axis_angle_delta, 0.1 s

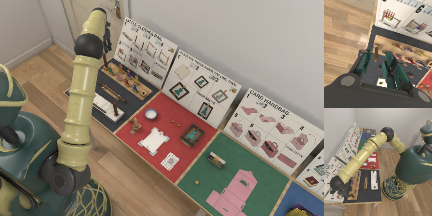R 823 192 184, 1 -1 -100, -17 -99 0, 36. Base. Camera -83 -691 1310, 51 26 -82, 50 -86 4

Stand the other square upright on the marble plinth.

position: 0.0 0.1 -1.6
